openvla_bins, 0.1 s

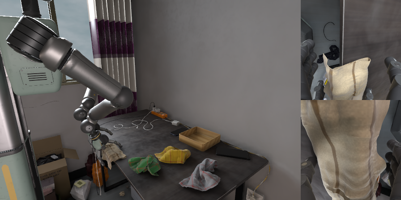R -240 326 1001, 43 78 45, -72 60 -35, 122, tips 0 -71 145, 23 69 147, 0 69 147, -23 69 147. L -322 270 1098, 43 78 45, 73 -60 34, 122, tips 0 71 145, 23 -69 147, 0 -69 147, -23 -69 147. Base. Camera 1255, -4 -97 -23

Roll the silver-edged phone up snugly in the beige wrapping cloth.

127 128 127 128 128 128 247 128 128 128 128 128 128 128 128 128 128 128 128 128 128 128 128 128 128 246 128 128 128 128 128 128 128 128 128 128 128 128 128 128 128
